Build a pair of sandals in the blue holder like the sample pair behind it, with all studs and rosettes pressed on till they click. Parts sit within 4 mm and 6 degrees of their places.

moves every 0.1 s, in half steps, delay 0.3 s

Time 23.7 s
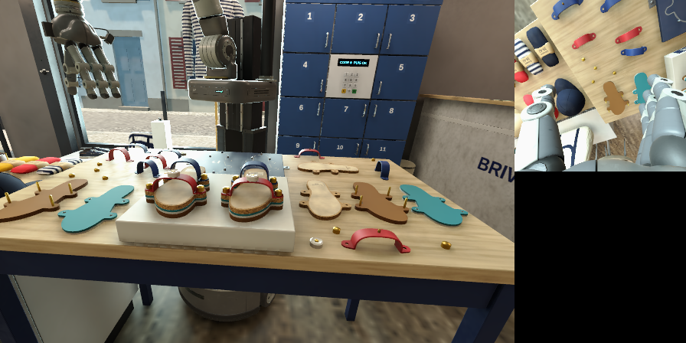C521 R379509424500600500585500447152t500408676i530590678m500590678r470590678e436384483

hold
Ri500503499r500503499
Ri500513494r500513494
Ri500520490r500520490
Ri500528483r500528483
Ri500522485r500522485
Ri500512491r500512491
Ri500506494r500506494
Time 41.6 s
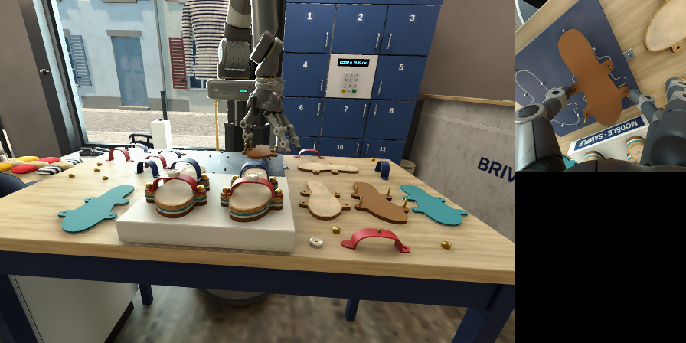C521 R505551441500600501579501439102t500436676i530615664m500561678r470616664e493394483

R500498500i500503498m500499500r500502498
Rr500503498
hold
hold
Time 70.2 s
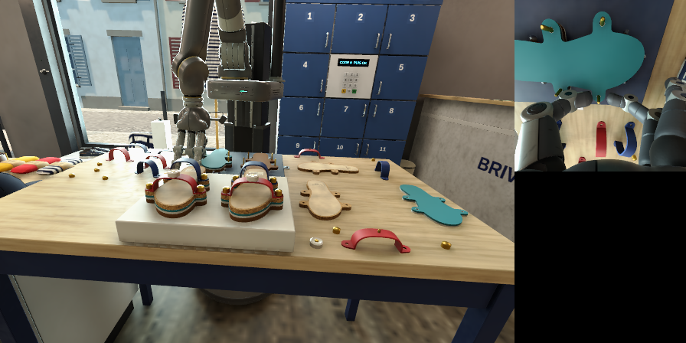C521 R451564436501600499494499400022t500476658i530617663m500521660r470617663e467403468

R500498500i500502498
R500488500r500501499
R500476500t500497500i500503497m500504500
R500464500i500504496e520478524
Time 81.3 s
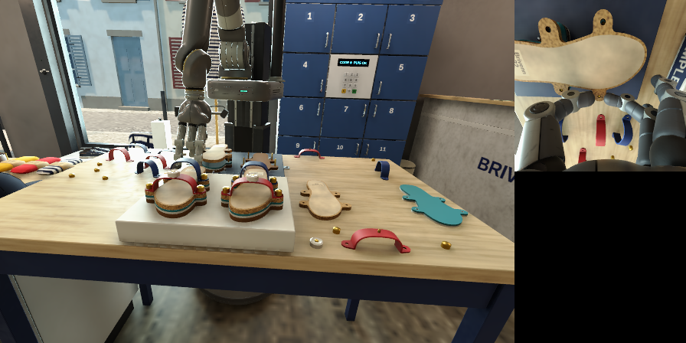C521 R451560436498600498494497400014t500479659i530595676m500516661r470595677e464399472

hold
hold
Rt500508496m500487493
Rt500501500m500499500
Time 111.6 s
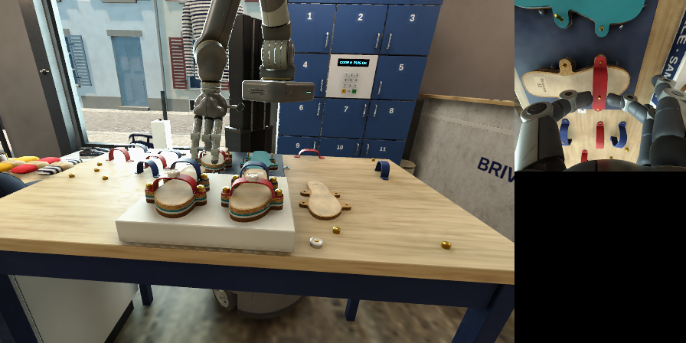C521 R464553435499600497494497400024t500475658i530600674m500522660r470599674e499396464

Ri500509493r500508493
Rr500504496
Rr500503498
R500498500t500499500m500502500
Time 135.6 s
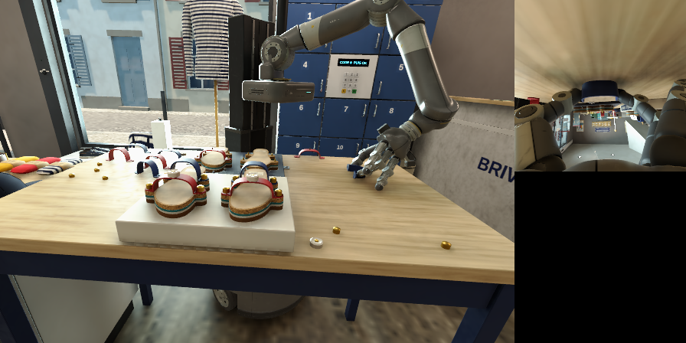C521 R583566430428569501489490401060t500458665i530622659m500541666r470623659e601439479

Ri500493505r500493506
Ri500493505r500496503
Rt500505498i500494504m500495498
Ri500493504r500499500
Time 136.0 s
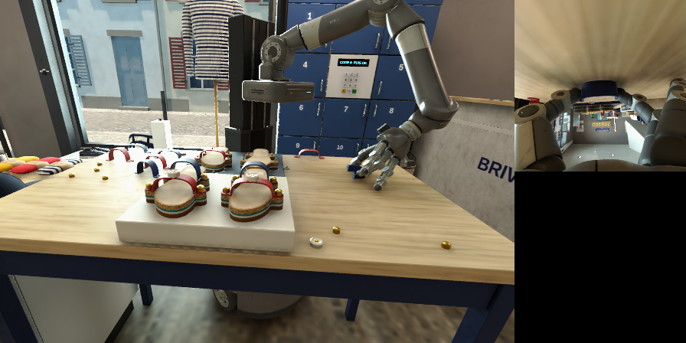C521 R583566430428569501489490401059t500456669i530616664m500539670r470614666e601439479

R500496500
R500490500i500494503m500494499r500497502
R500486500500500496500i500493504r500494504
R500484500499500490500
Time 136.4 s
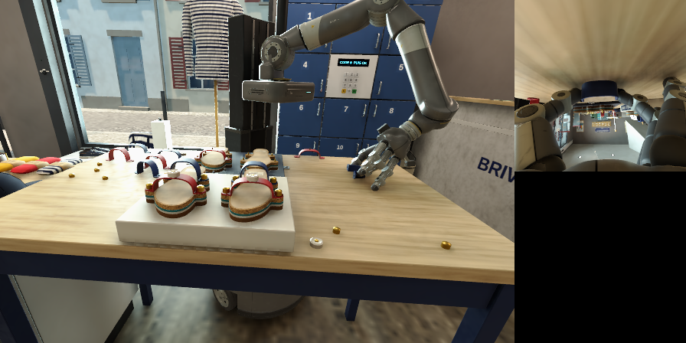C521 R583566430428569501489490401059t500457668i530609669m500540669r470611668e601439479

R498484500497500484500
R498484500494500476500
R496486502493500468500
R496488502493500462500
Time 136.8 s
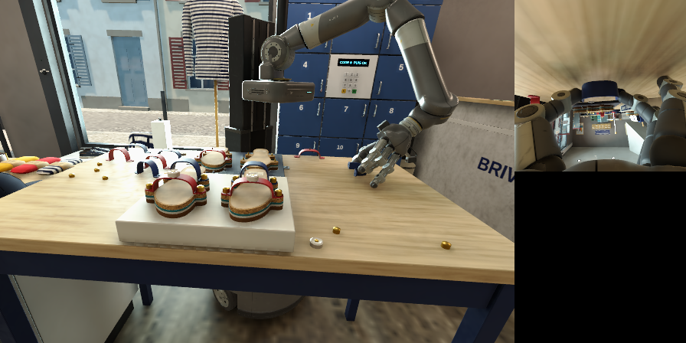C521 R583563430431573500489490401059t500458667i530602673m500540669r470606671e598432480

R494488500493502458500
R494490500490502455500
R492494501490500453500
R494496502490500449500
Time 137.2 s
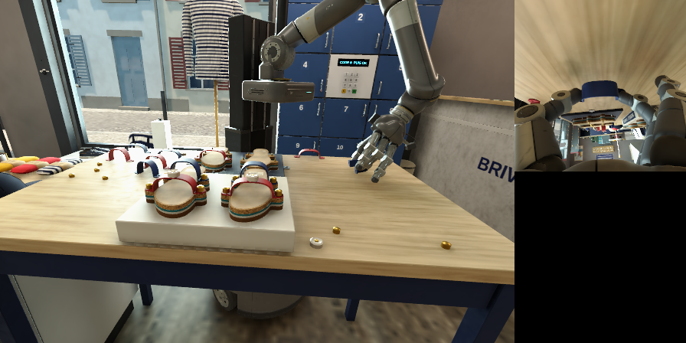C521 R583560430452587496486488402059t500458667i530601674m500540669r470605672e587416480

R496498502490500453500
R494500500491500463500
R496502500493500468500
R498502500493500468500
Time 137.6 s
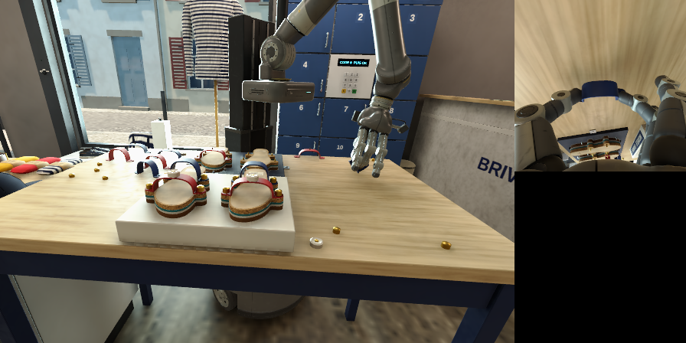C521 R582560430486598489481486403059t500458667i530601674m500540669r470605672e570402477

R496502498494500470500
R496504498496500472500
R498506500496500474500
R498506500496500472500e419514442
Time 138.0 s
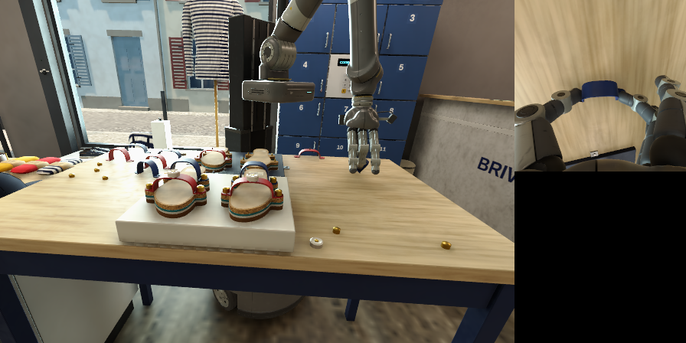C521 R582560430510598483477486404059t500458667i530601674m500540669r470605672e555399468

R498508500493500466500e415524437
R498512500493500462500e414536433
R498514502495498464500
R500514502495498468500
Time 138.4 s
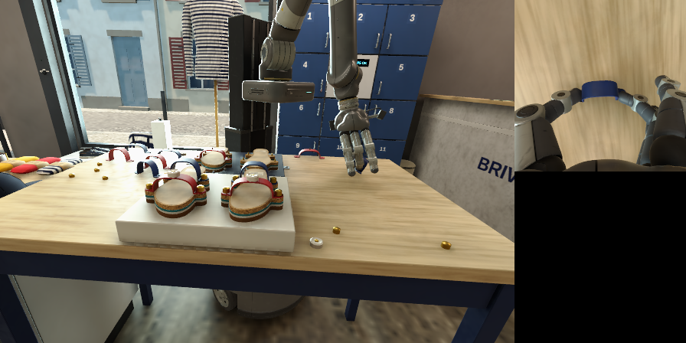C521 R582561430529593479474486404059t500458667i530601674m500540669r470605672e539401456

R500514502496500476500
R500516502497500482500
R502516502
R500512500500500496500
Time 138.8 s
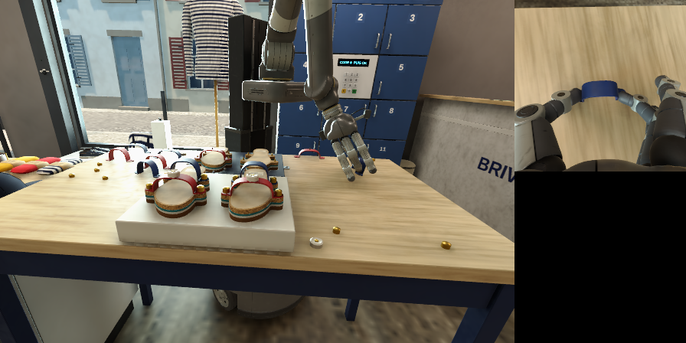C521 R582563430552581474471489405059t500458667i530601674m500540669r470605672e524411444

R500508500
hold
hold
Rt500502500m500495499
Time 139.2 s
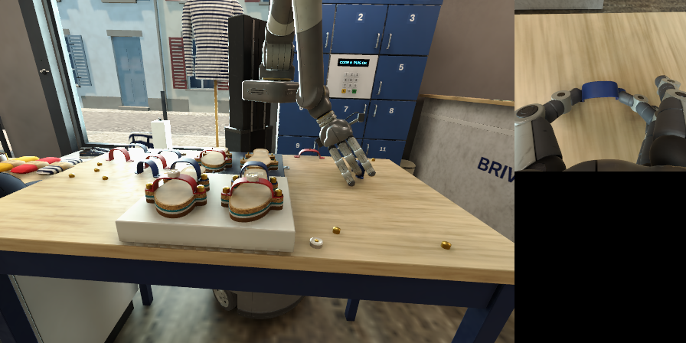C521 R582565430556579474471489405059t500458667i530601674m500541669r470605672e520415440

Rt500501500m500498500
Rt500499502m500501502
Rt500498504m500502504
Rt500496506m500503506
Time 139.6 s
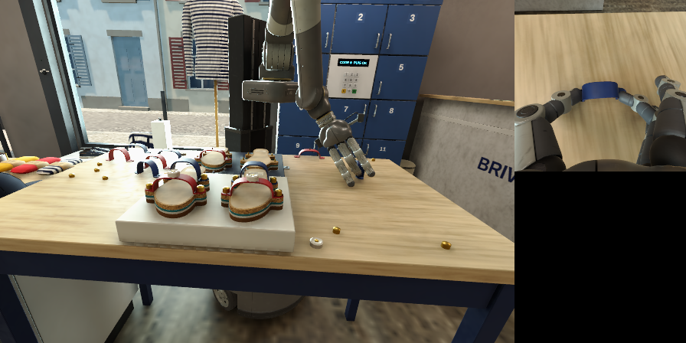C521 R582565430556579474471489405060t500458667i530601674m500541669r470605672e520415440

Rt500494508i500502499m500504507r500501499
Rt500493508i500512493r500510493
Rt500491507i500516490r500513491
Rt500489505i500516489r500514489
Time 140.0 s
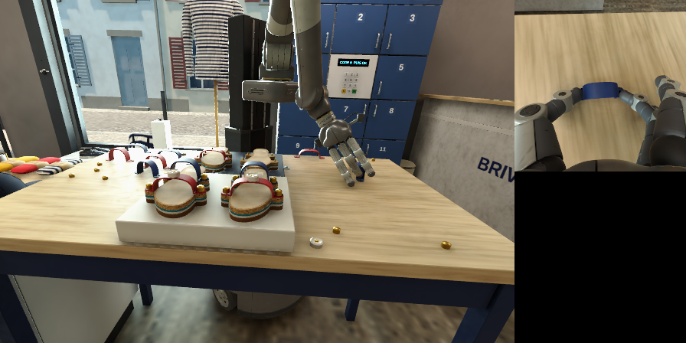C521 R582565430556579474471490405064t500458671i530601673m500546676r470605672e520415441

Rt500487504i500513490r500511491
Rt500486503i500509493r500508494
Rt500486502r500505496
Ri500502498
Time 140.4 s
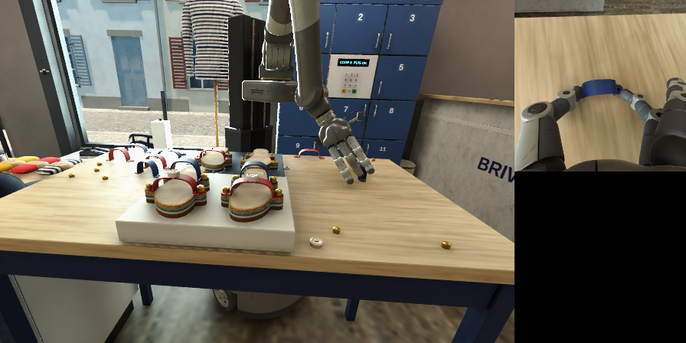C521 R582564430557578475471490405066t500457676i530619662m500547678r470619661e519414441

Rt500487501
Ri500502498
Ri500504496
Rt500490501
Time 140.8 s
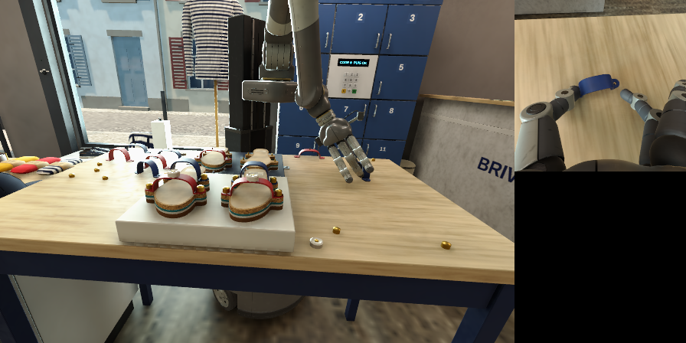C521 R582564430557578475471491405071t500453676i530622660m500547678r470624657e518414441

hold
R498512500t500492500
R492498503
R488486505t500494500
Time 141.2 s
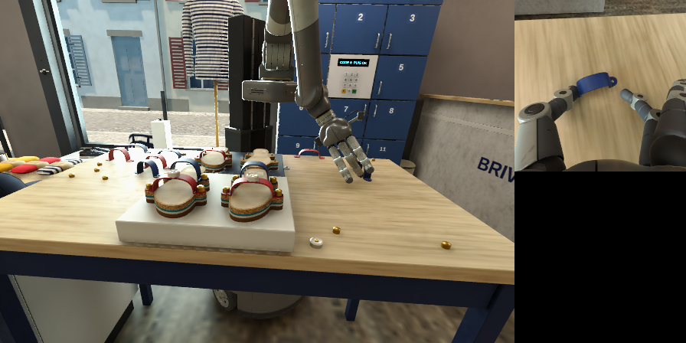C521 R582564430557578475471491405073t500450676i530622659m500547678r470624657e518414441

R487474507t500500501
R485468507t500505500
R485468507t500507500
R486474505
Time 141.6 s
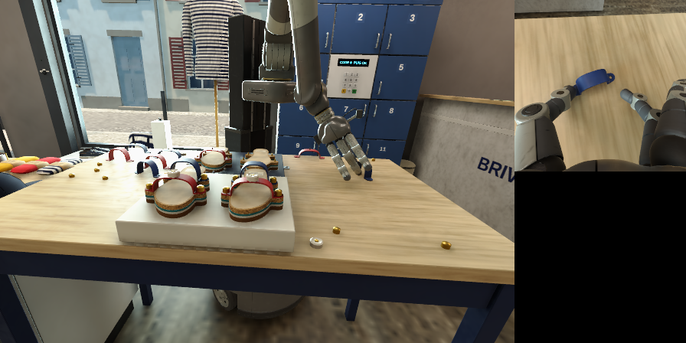C521 R580561431556579474471490405079t500444676i530622659m500547678r470624657e517411444

R492486503
R498496500
hold
hold
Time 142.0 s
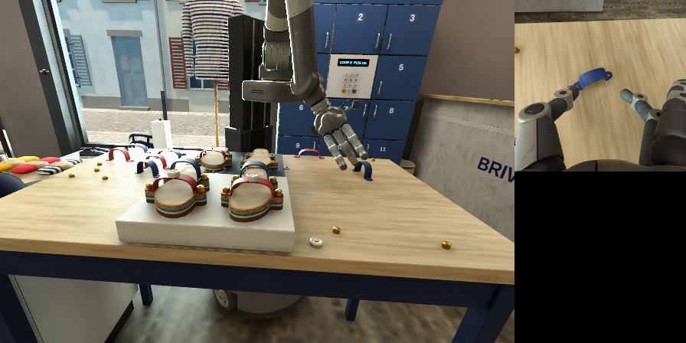C521 R577555433556579474471489405073t500450676i530622659m500547678r470624657e515405450

hold
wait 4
R502496500502486504500t500506491i500503497m500492488
R504492500503472508500t500511486m500488483
R502492498503470510500t500511483m500489484
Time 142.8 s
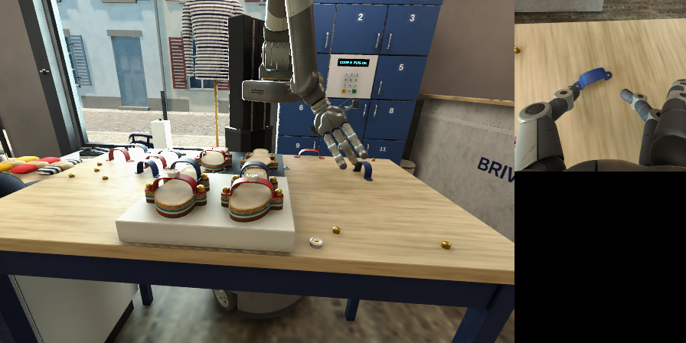C521 R577555433556579474471489405073t500451676i530622659m500547678r470624657e515405450

R504496498503472510500t500510488i500503497m500490492e448506502
R506496498503472510500t500507493m500490497
R504496500503472508500m500494499
R504496498501472508500t500503499m500494499e386560479
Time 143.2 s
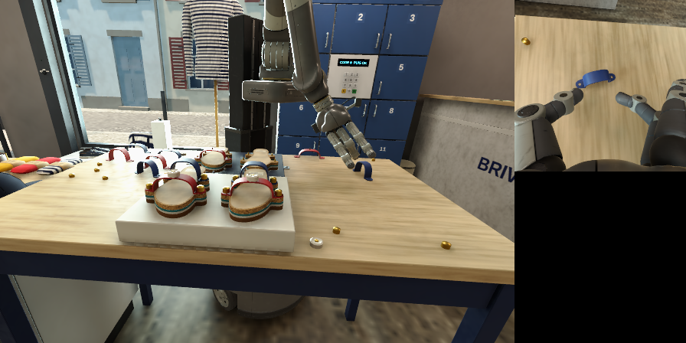C521 R578554433555582486490489401049t500462663i530621660m500534662r470624657e507404452

R506496494499472510500t500503501m500496500e386576477
R508496495499470510500t500505502
R508496495499470510500t500504500m500498499
R508496499499464512500t500508498i500501499m500491496r500495504
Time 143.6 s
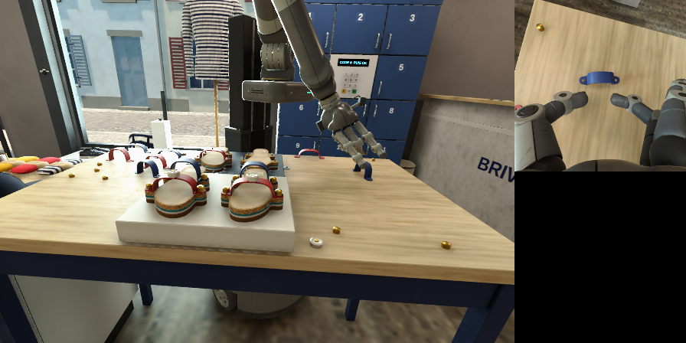C521 R579553433550586498512490401034t500469656i530621661m500526660r470624657e485416448

R512496499497452516500t500500499i500504496m500498499r500501500
R514494499495442518500t500504498i500502498m500492497r500496503
R516494499491440519500t500500501i500505496m500504502r500503498
R514496501489440519500e560500473
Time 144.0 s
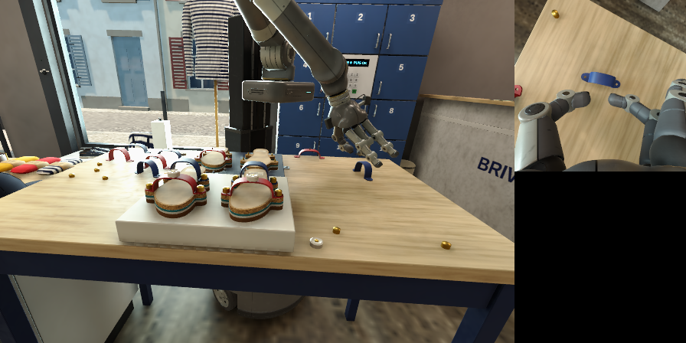C521 R580552432542591509539491408022t500474657i530620661m500520658r470622659e479427443

R514494501487440517500e563496479
R514494499485440515500i500504496m500503501e565488485
R514494499483440513500
R516496501483442511500i500503497
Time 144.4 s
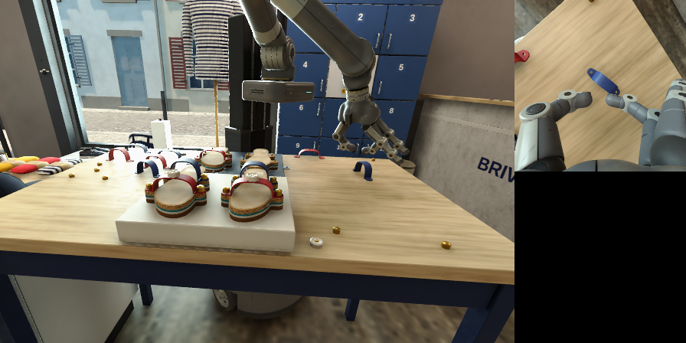C521 R583551432522596517577494436023t500475657i530622660m500521659r470625657e491428437

R516496503481442512500i500504496
R514496503481444510500e550480504
R512498501484450505500e535484505
R508504501488464503500e526490504
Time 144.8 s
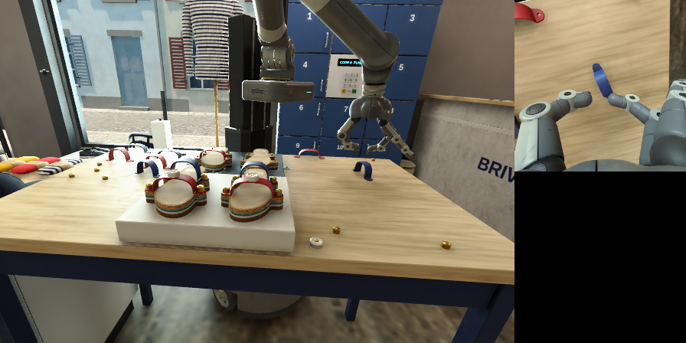C521 R586550432506599511598497478025t500475657i530621660m500523660r470624658e505423436

R504512500492480501500
R502512500496492500500
hold
R500502500
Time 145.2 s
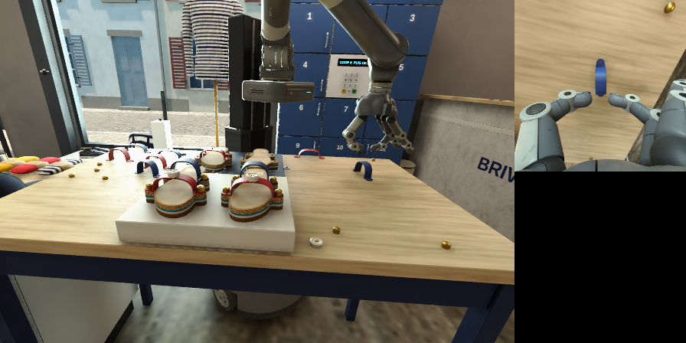C521 R588550432500600501599500512025t500475657i530621660m500523660r470624658e510421437

hold
R500500500
hold
hold
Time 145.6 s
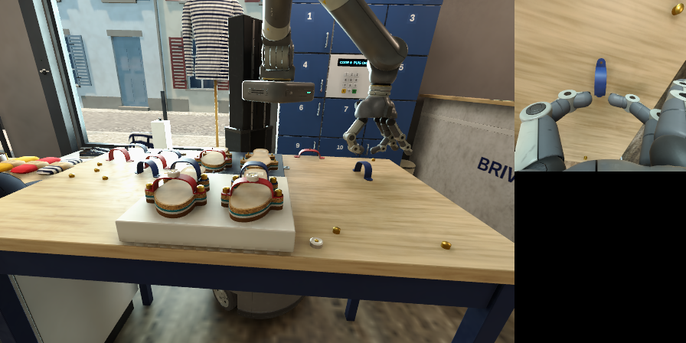C521 R589552432500600500599500514025t500475657i530621660m500523660r470624658e511421437

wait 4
R502522502
R502542502
R502538502i500505496
R500524500
R498512500i500503497
hold
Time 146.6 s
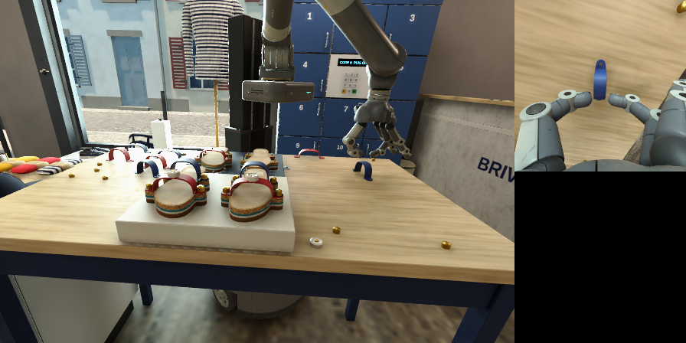C521 R589558432500600500599500513025t500475657i530622660m500523660r470624658e514425434

hold
Rt500504500m500496500
Rt500505500
Rm500495500
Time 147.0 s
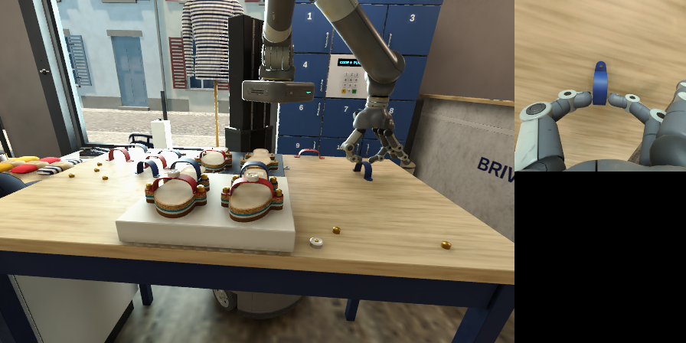C521 R589560432500600500599500513025t500475657i530625657m500523660r470624658e514426434

Rt500504500m500495500
Rm500496500
Rt500499499i500499501m500498499
Rt500501498i500494505m500495497r500497502
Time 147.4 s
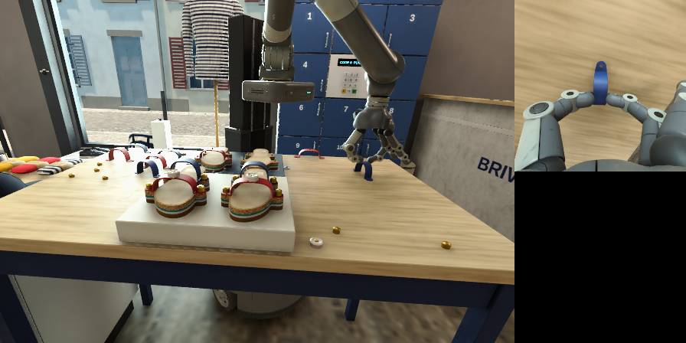C521 R589560432500600500599500514017t500479658i530625656m500519660r470624658e514426434

Rt500503497i500493506m500493496r500493506
Ri500493506m500494497r500490508
Rt500505498i500492506m500493497r500492506
Ri500492506r500494504
Ri500492506r500497502
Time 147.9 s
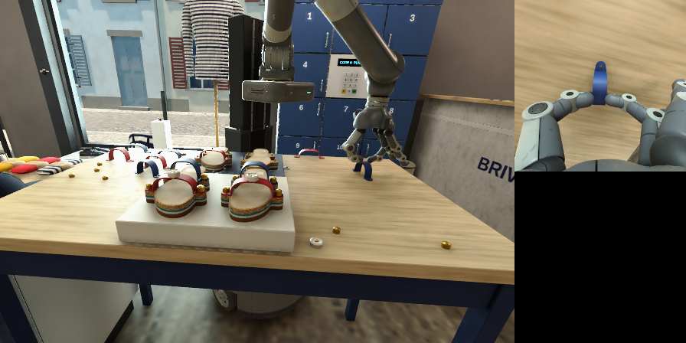C521 R589560432500600500599500514017t500478657i530619662m500518659r470616665e514426434

Ri500492505
R502498500i500492505
R500492500i500492505
R498482500i500492505
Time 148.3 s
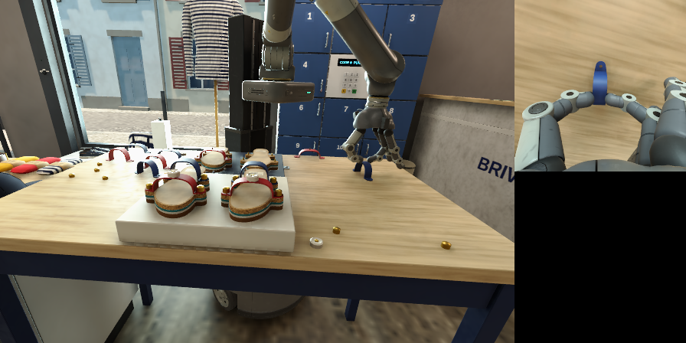C521 R589560432500600500599500514016t500478658i530610669m500518659r470606672e514426434

R490468501500508500500e477482512
R478456500500516500500
R458456497500520500500
R438464497500524500500
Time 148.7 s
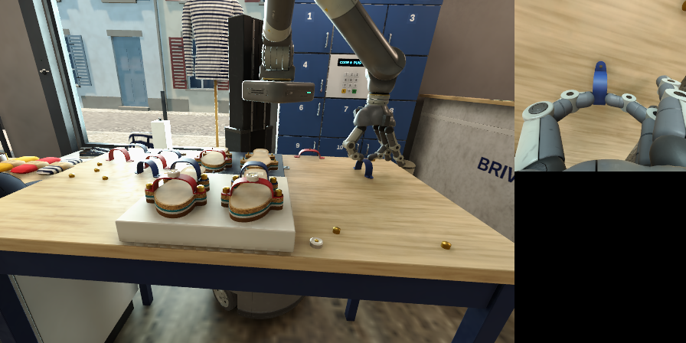C521 R588556432500600500599500511016t500478658i530600674m500518659r470605672e512423435

R417474497500530500500
R403480496502536500500e423468544
R397488496502538500500e422474548
R395492496500540500500e430474554
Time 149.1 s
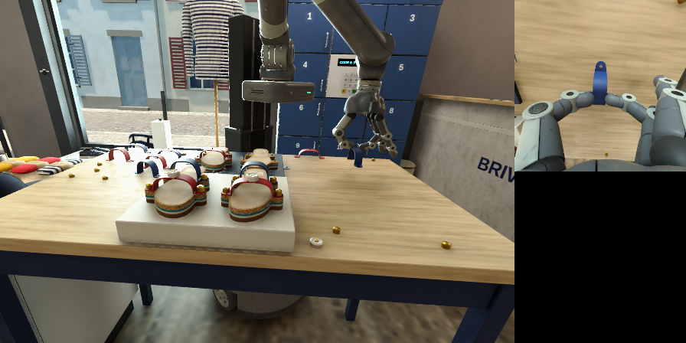C521 R575547431500600499600500492016t500478658i530599675m500518659r470605672e500414444

R396494500500542502500
R394494502502542502500
R394496506502544500500
R396496510500544500500e451476568
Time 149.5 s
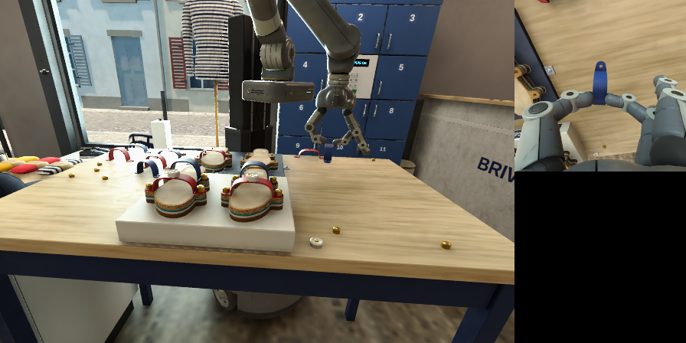C521 R552545431500600500592499462016t500478658i530599675m500518659r470605672e484408456

R397494514500544502500e457478570
R397494518500544502500e480468572
R397496522502544502500e512454571
R400496526502544502500e533448566
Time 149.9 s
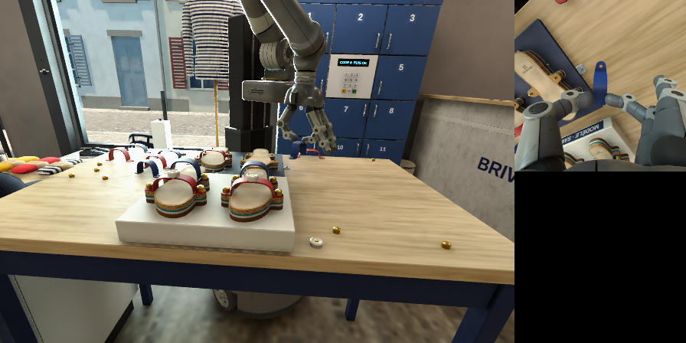C521 R528544433501600500574499433016t500478658i530599675m500518659r470605672e472402471

R402494530500544502500e539452559
R400494534500542502500e538460551
R401494536500542500500e536468543
R403494538500540500500e529474538
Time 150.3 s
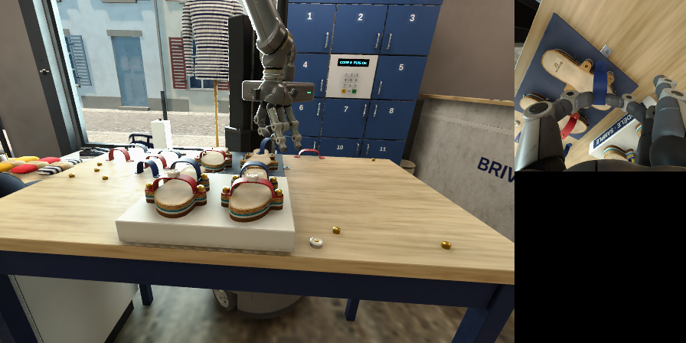C521 R505543439501600500547500412016t500478658i530599675m500518659r470605672e477392487

R405494542500538502500e524482530
R407496542502538502500e520488520
R411500539502534502500e509494511
R422506534500528502500e498500504
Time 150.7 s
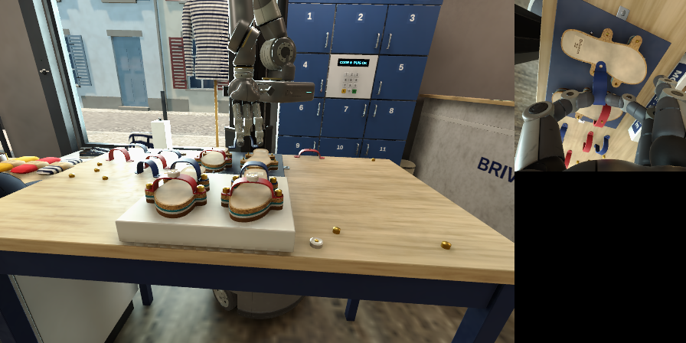C521 R483542447501600500517499401016t500478658i530599675m500518659r470605672e483386496

R448514524500518502500e495504490
R473518514502510502500e494508480
R490512503e499504484
Re501500492
